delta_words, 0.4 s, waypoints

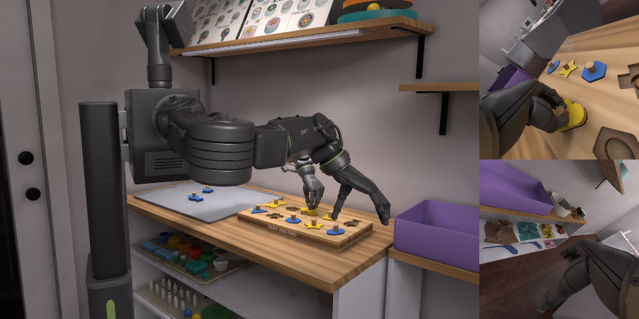R 250 262 761, 0 100 1, 98 0 -21, 81, tips 13 -10 103, 18 89 104, 3 90 105, -11 90 102, -24 88 86. L 259 417 1336, 0 100 0, -36 0 93, 9, tips 13 -28 104, 20 -49 105, 6 -50 105, -8 -35 47, -18 -35 43. Base. Camera 480, 0 18 98, 100 1 0

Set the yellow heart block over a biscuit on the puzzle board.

R right 0 L down 11 near 1 tipaway 0 close 9t501490497i499506498m500505497r500500500l500500500 B500500500
